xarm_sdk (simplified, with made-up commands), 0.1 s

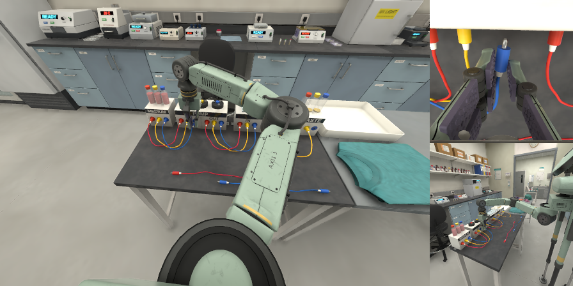R 750 153 75, -1 0 -100, 1 -100 0, 13. Base. Head 5 47. Camera 235 7 510, 68 6 -73, 9 -100 0
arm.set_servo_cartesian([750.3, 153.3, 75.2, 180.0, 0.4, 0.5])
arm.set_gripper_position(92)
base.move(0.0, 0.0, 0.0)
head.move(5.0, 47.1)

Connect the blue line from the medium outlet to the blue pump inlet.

arm.set_servo_cartesian([759.0, 155.5, 65.2, 180.0, -0.1, 5.8])
arm.set_gripper_position(2)
base.move(0.1, 0.0, 0.0)
